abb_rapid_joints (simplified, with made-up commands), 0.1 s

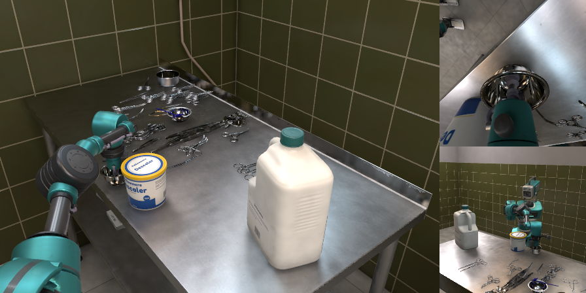R joints 136 -20 138 41 48 77 -118, 637 -74 1, 1 0 -100, 95 32 1, 0. Torso joints 361. Camera -261 -491 672, 86 12 -50, 13 -99 0
MoveAbsJ [136.0,-19.7,137.5,40.9,47.6,77.3,-118.4], v10, fine, tool0;
g_MoveTo 0.0;
Set_torso [360.9];

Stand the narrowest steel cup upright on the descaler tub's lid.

MoveAbsJ [136.0,-19.8,137.7,41.5,47.6,77.0,-118.6], v30, fine, tool0;
